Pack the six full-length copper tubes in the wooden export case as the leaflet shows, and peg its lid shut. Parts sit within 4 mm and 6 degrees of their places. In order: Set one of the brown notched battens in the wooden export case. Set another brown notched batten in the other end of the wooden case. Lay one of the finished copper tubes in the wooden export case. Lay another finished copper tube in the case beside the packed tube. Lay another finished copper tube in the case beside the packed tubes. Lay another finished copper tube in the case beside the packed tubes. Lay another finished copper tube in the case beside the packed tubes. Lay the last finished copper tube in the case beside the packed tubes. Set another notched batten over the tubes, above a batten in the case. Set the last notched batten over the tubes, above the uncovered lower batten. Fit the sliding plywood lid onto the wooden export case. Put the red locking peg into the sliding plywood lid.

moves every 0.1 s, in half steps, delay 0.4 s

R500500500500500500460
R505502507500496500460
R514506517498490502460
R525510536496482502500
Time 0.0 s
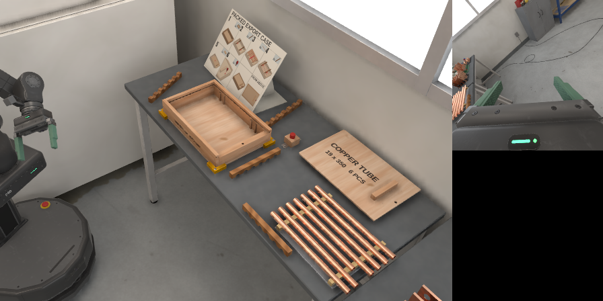C545 R363743485526545414408540493110e279658540

R537516556494472501500
R544520568494466503460
R547522575494464503462
R547522579494464503500
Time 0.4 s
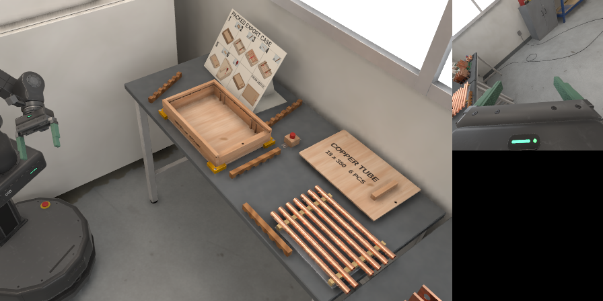C545 R365744488530544415409539488105e279658540

R545522580494462503500
R545522582494462503500
R544522584496462504500
R544522586495462506500
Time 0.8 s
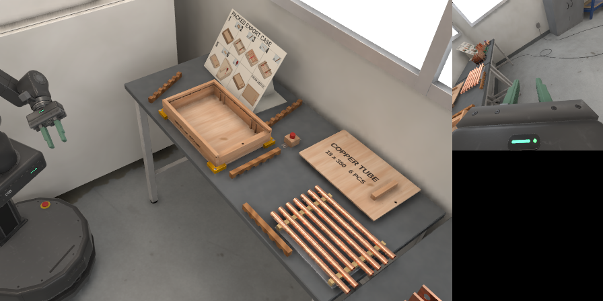C545 R374748503549540423414536464034e284658539

R544522588493464505500
R544522590493464505500
R544522592493462507500
R544522592493462507500
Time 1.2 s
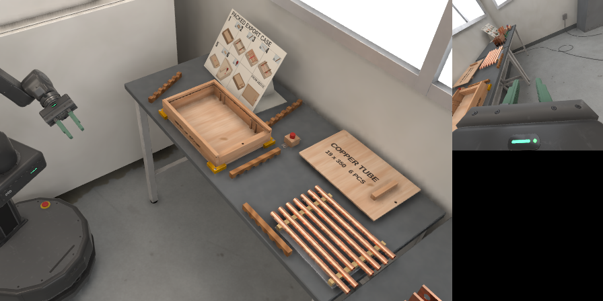C545 R385753523569539439428530438034e294658541

R544524594493464507500
R546524595493464509500
R544524594493464511500
R544522594491464511500
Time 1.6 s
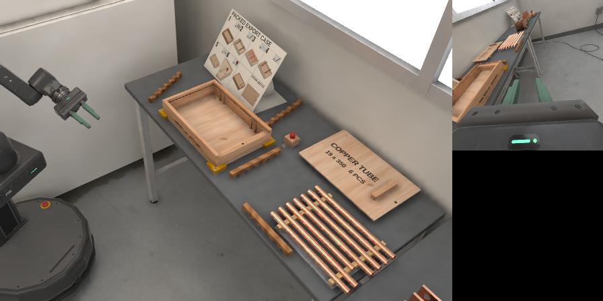C545 R393757541580539454443524421034e301658544

R544522594491464511500
R542524592491466513500
R540524590491466515500
R540522590489466515500
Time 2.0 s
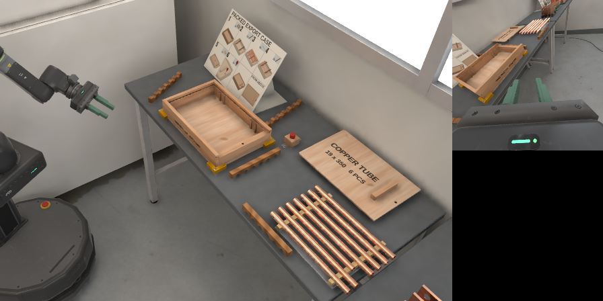C545 R402763561586543473464515408034e311660549

R540522586489466515500
R538522584491468515500
R537520580490468517500
R535520578492466517500
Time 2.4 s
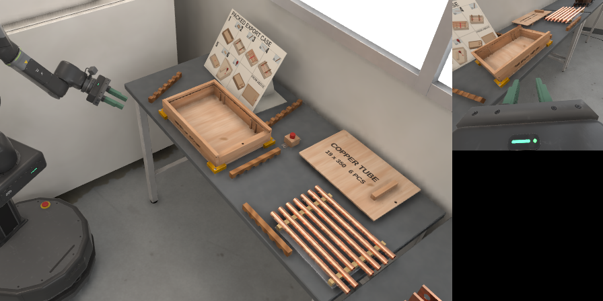C545 R412768581586551491487505401034e319663555

R533520575493466515500
R531520573495466516500
R529518573497466514500
R530516569499464512500
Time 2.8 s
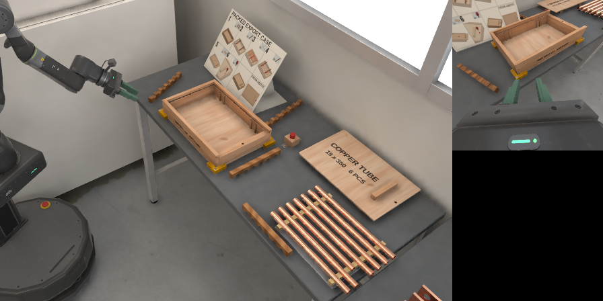C545 R420773599579561507511497401034e327667560

R530518569501464510500
R528518569503464508500e540530524
R526516569506464505500e537532530
R526514569508464501500e537534532
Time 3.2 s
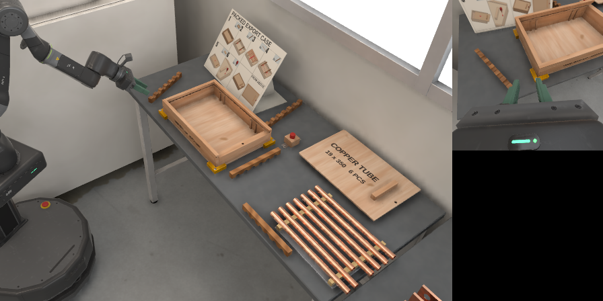C545 R427778616568570523536496407034e335671565

R526514567508464497500
R526514567511466493500
R524516566513466491500
R522514564513468489500
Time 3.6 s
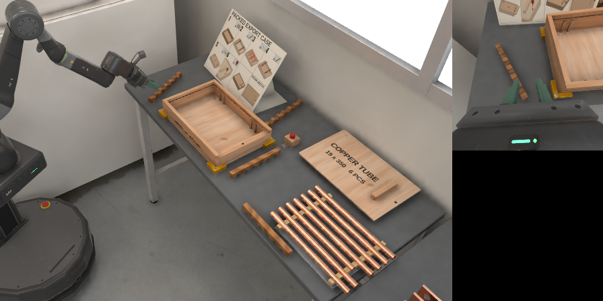C545 R434784633554572544562501422034e346680572

R521512556513472487500
R514510543511478487500
R509506529509486491500
R505500514505494494500
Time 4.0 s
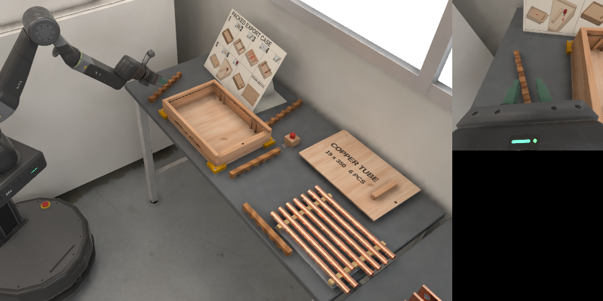C545 R440788647544565562580502440034e355689578

R500500504502498498500
hold
R498498498
hold
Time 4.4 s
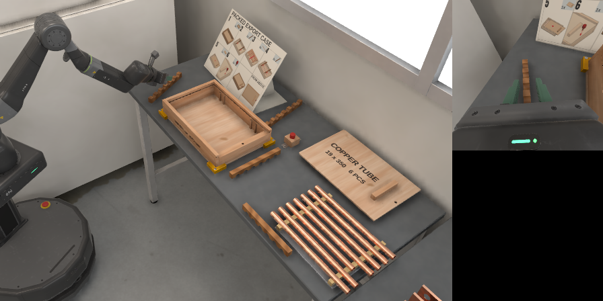C545 R442789654541558571587500450034e359694581

R498506502
R497518510
R499526516
R503528516
R505530516
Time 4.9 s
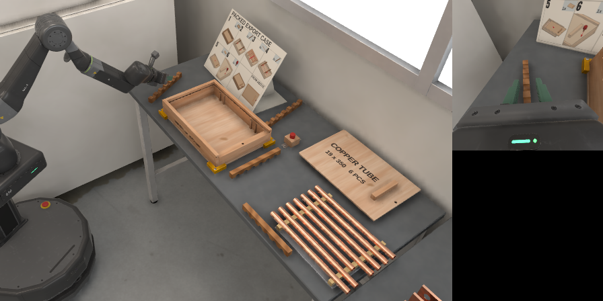C545 R442790654541557571587500450034e359695581

R507530517
R507526515
R507520513
R503512508
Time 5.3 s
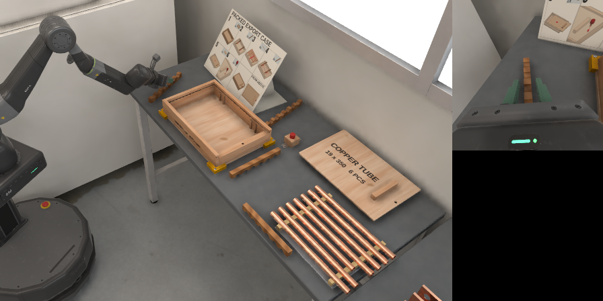C545 R443796658541557571587500450034e361698585

hold
R498500498
R498500498500500498466
hold
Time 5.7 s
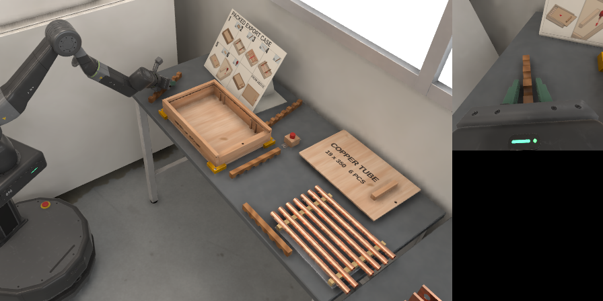C545 R445801661540557571587500450034e363704588

hold
hold
hold
hold
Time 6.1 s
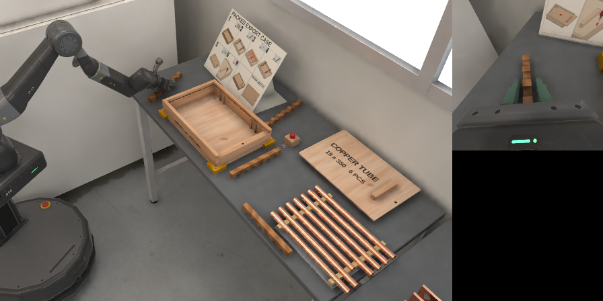C545 R445802661541557571587500450034e364704589

hold
hold
hold
hold
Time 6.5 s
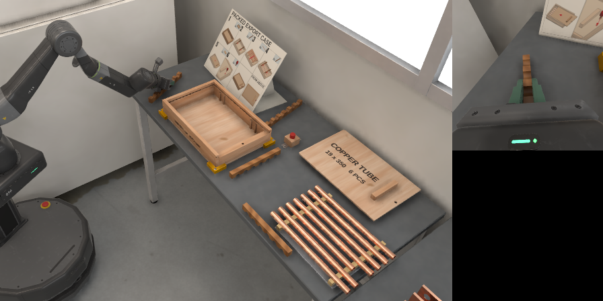C545 R445802661541557571587500450018e364705589

R496496500
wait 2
R498494498
R498478498
R500460496500502500500
R511434487500504502500
R524416474500506502500
R542420454498512500500
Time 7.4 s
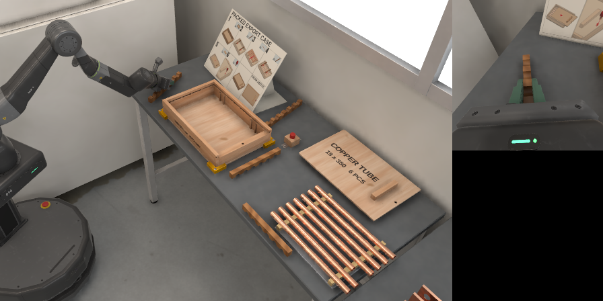C545 R445801661541557571587500450018e363703588

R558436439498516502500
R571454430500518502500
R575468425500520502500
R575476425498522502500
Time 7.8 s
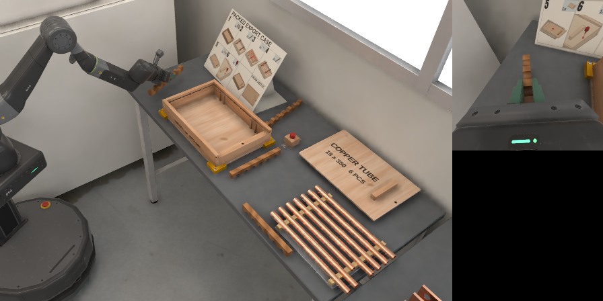C545 R448789659543558570585500448018e361698583

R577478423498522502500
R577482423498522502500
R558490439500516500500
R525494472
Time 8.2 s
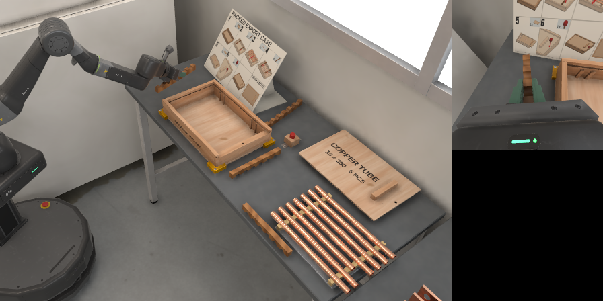C545 R462778644551559563577501437018e364695573

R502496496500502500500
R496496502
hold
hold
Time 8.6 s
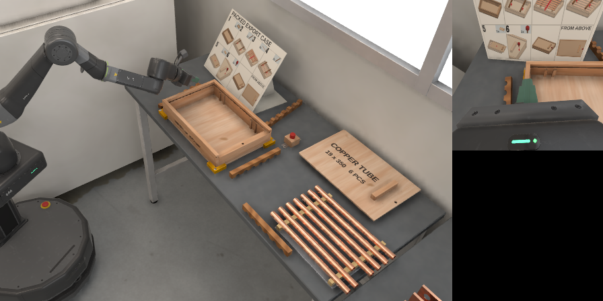C545 R478775629559560554567501426000e369698565

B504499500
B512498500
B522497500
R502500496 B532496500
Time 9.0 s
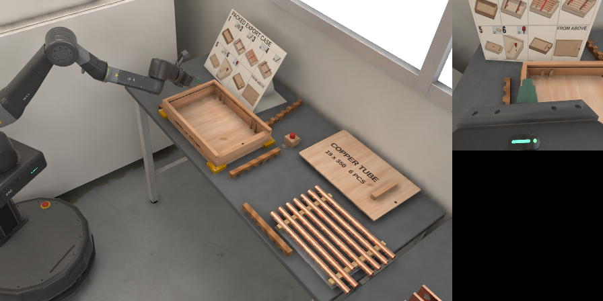C545 R479775628559561553566501425000e369698565

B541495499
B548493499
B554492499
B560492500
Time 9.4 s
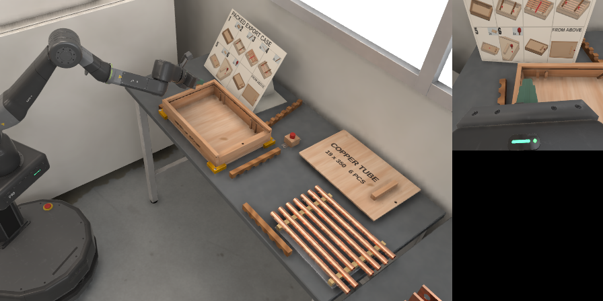C545 R484775624559560553566500425000e373698562

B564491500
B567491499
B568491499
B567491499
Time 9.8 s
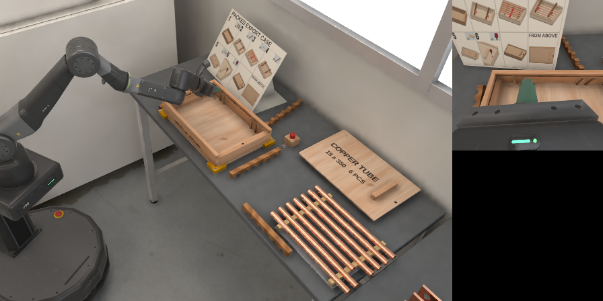C545 R502775611559560553566501425000e390698550

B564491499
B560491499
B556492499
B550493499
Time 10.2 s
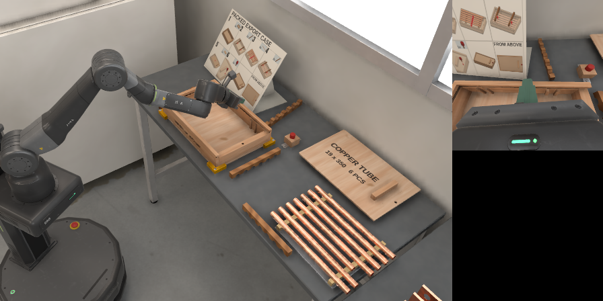C545 R527775594559561553566501425000e414698533

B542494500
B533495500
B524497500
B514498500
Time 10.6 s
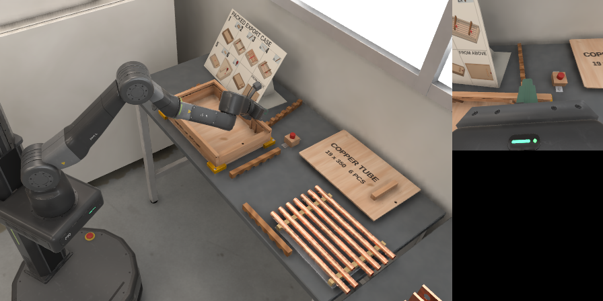C545 R548775578560561553566501425000e436698518

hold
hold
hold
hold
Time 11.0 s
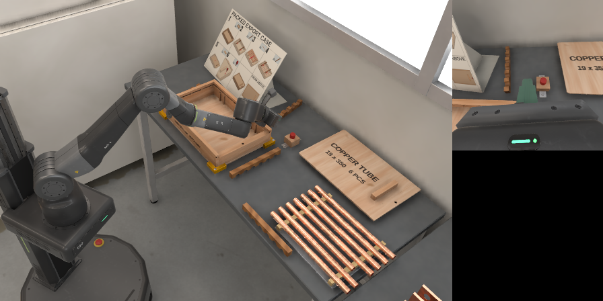C545 R560775570559561553566501425000e450698508

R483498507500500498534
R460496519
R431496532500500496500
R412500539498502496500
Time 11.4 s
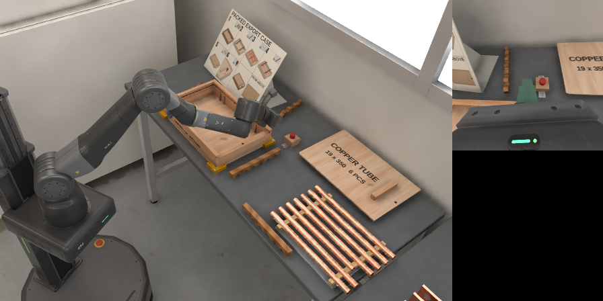C545 R559775571560561553566501425000e449698508

R404502542494506496500
R406502540492508497500
R429504528492506499500
R459502513494504501500
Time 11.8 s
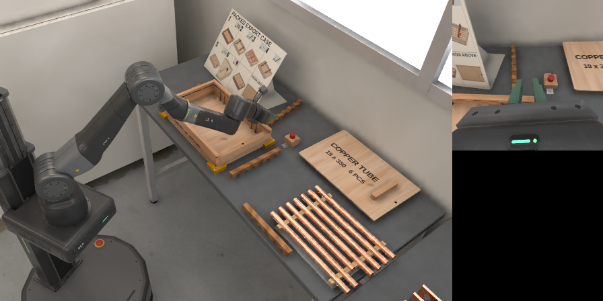C545 R549775576561559553566499425031e445694511

R475502506496502502500
R479500506496502502500
R479500508496502502500
R477500508496502502500
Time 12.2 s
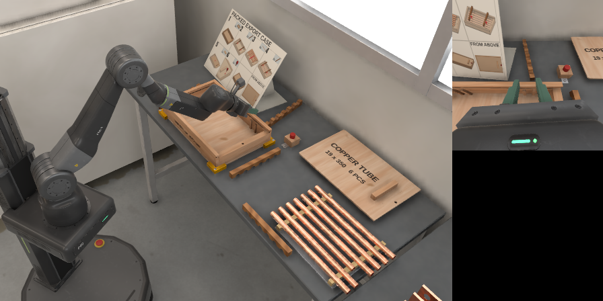C545 R533775583564561547563495423034e432686521

R477500506
R481498506498502500500
R487492509498502498500
R481496508496502500500e476496522
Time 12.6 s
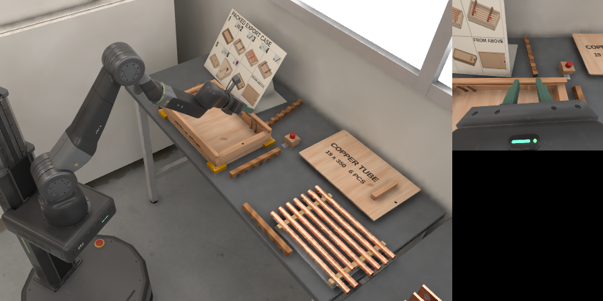C545 R529776585564563545562493422034e429684522

R465502511494502505500e463492533
R440508523489502511500
R427506530487502513500
R421502533485502517500
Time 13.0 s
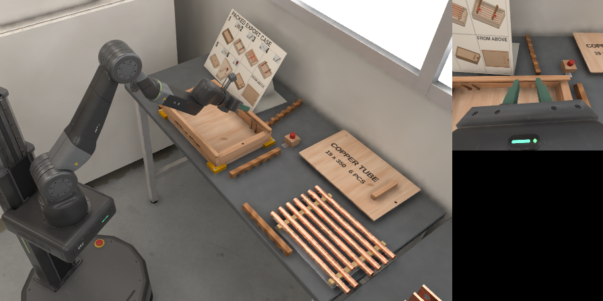C545 R526775587565564542561491421034e427683523

R406500540484498525500
R394502547484494529500
R391502549485492531500
R393500549485492531500
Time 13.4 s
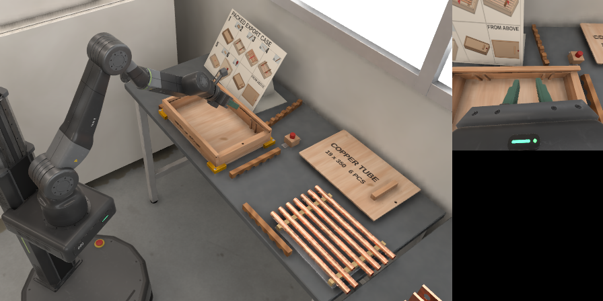C545 R513776592560571536560490421034e418681529

R394500547486492529500
R394500547488492525500
R396500547488494523500
R396502547486496519500
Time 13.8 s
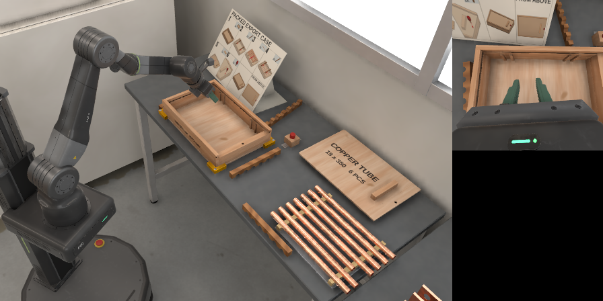C545 R491777602542586530565494424034e408678533

R398506548487496517500
R402510544489498515500
R408516538489498515500
R427522528491498511500
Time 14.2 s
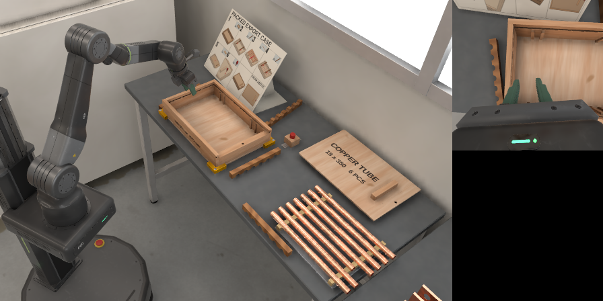C545 R469777613525594522569499428034e401678537

R458526517
R483518507498500504500
R496508500
hold
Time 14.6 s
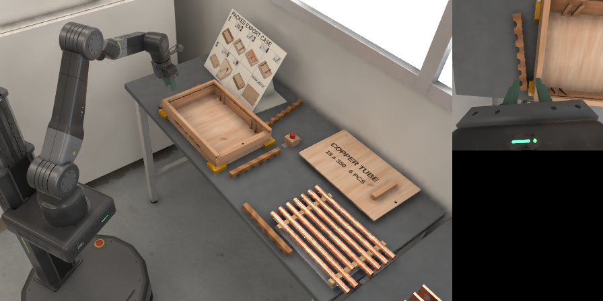C545 R448780623514598514571500429034e395680544

hold
hold
hold
hold
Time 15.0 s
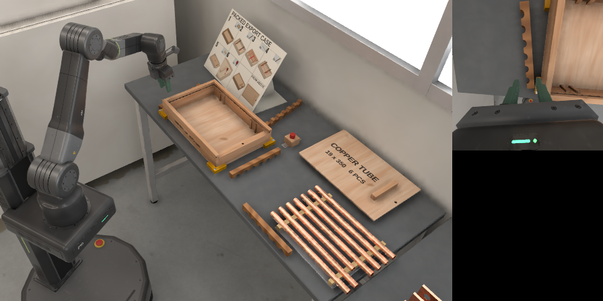C545 R444783624512599512571500429034e393682548

R502500496
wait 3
R502512498
R502526498
R504544500
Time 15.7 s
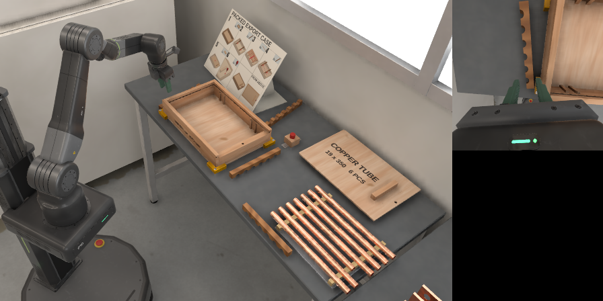C545 R444784624512599512571500429034e394682548

R506552501502500498500
R506552501
R506544499
R504538498
R504532500
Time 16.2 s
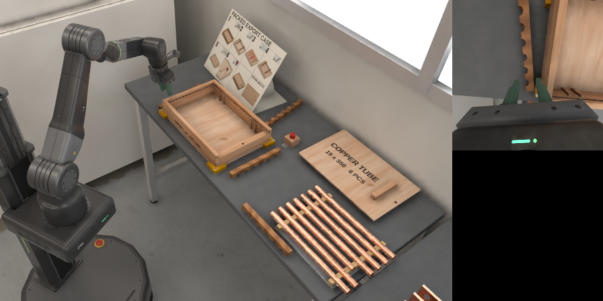C545 R445789624512599512571500429034e395684550

R504526500
R502520498
R502508498
R500502498500502500500
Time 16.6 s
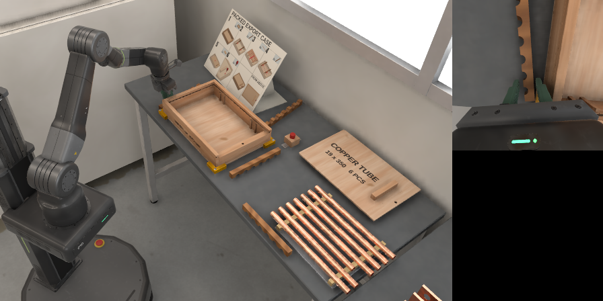C545 R446800625513598513571500429034e397689555

R500500498500502500466
hold
R500498498
hold
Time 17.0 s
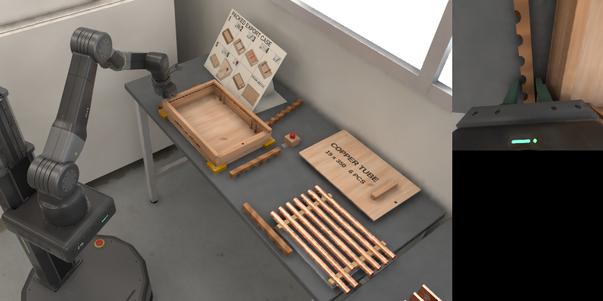C545 R447804625513598513571500429034e398691556

hold
hold
hold
hold
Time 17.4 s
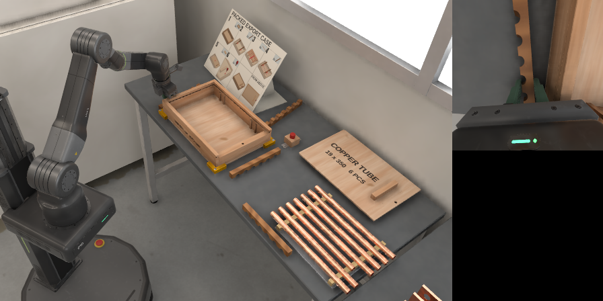C545 R447804625513598512570500429023e398691556

R496486506
R489472513502500500500
R483460511510502503500
R477458506517506507500
R474466504523512508500
R472480504528516504500
R470488501530516503500
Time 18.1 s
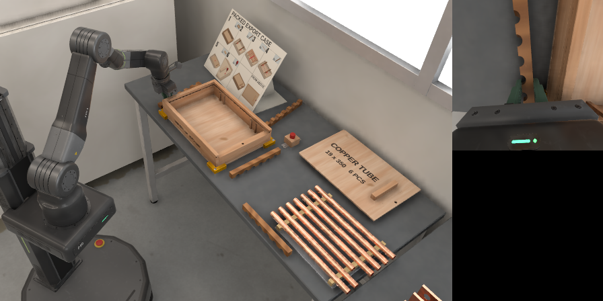C545 R446802627513598513570500429023e397690556

R470490501530518503500
R474492502528518500500
R476494502528518498500
R476494500530518499500
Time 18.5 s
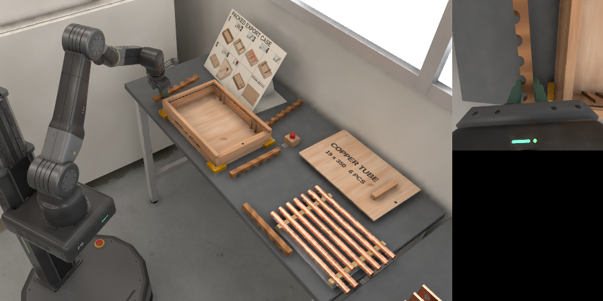C545 R440795628510596528564515425023e393683549

R476494500532516499500
R478494500534512503500
R480492500534508505500
R482490500532506507500
